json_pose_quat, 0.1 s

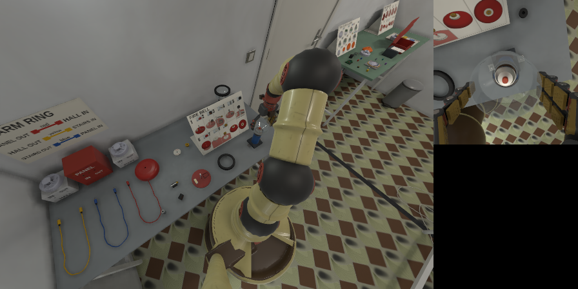R 442 -376 193, 0 0 -100, -12 -99 0, 109. Base. Camera 35 152 933, 47 -25 -85, -46 -89 0
{"arm": {"position": [0.442, -0.376, 0.193], "rotation": [0.002, -0.998, 0.060, 0.000], "gripper": 0.109}, "base": [0.000, 0.000, 0.000]}

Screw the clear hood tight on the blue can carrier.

{"arm": {"rotation": [0.002, -0.999, 0.039, 0.001], "gripper": 0.100}}
